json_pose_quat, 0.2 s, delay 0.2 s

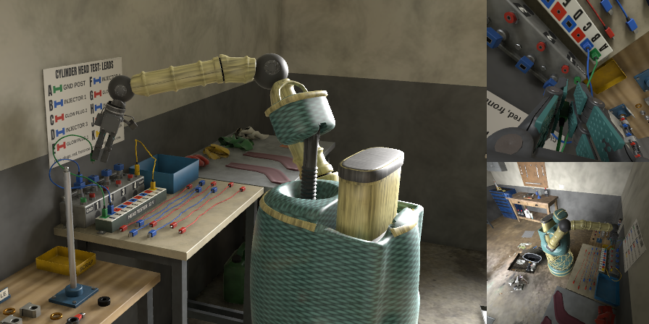R 764 97 1036, 24 22 -95, -66 75 0, 13. Base. Camera -654 1433 1561, 52 -81 -27, -84 -55 2
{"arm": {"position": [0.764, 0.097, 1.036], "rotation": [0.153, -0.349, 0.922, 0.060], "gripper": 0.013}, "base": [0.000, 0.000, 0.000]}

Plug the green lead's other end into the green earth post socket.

{"arm": {"position": [0.763, 0.132, 0.946], "rotation": [0.155, -0.349, 0.922, 0.061], "gripper": 0.000}}
